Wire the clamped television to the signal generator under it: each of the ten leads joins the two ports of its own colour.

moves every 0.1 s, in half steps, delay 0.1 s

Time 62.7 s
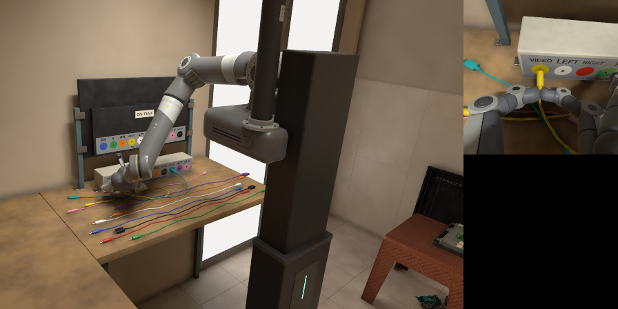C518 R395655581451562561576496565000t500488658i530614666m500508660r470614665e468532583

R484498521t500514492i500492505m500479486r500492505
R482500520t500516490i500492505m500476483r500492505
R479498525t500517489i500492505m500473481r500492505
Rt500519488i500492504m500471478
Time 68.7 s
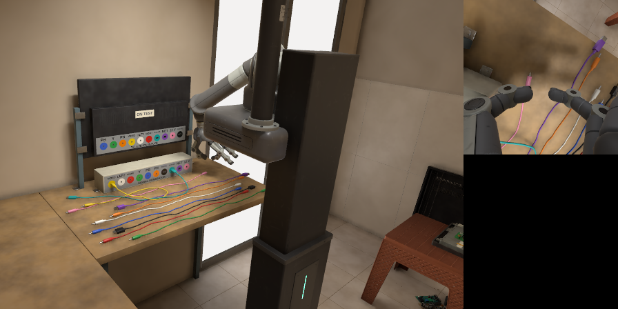C518 R484642652520596519593488464023t500476658i530625657m500522660r470625657e540515604

R493510481514470493500e503498499
R490512479515468495500e506498499
R491512480517468497500e503498499
R490512482516468498500e503502499
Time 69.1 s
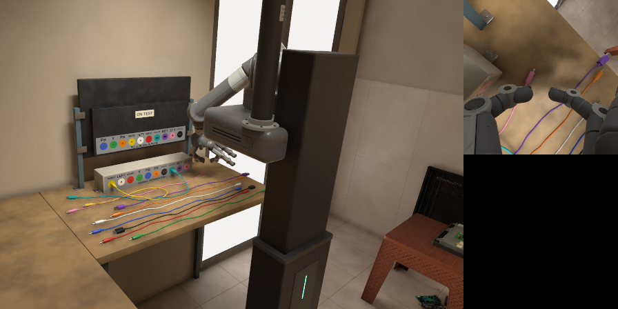C518 R483644648518592535598486487023t500476658i530625657m500522660r470625657e540514604

R489512483516468498500e510506499
R493510488516468498500e513510499
R495510492514468500500e523512498
R498516499513472502500
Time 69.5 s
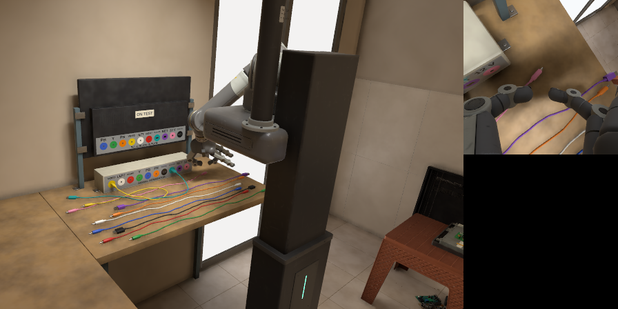C518 R480647646508587549598485510023t500476658i530625657m500522660r470625657e542515604

R497518505511476502500
R498514503506486502500
hold
hold
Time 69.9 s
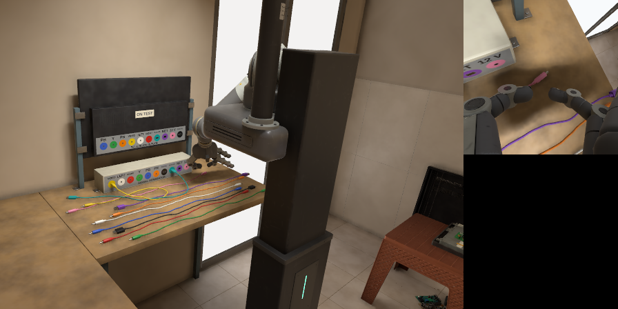C518 R480650646500584555596484524023t500476658i530625657m500522660r470625657e545518603

R500500500
R501504503
R501518517
R501532534
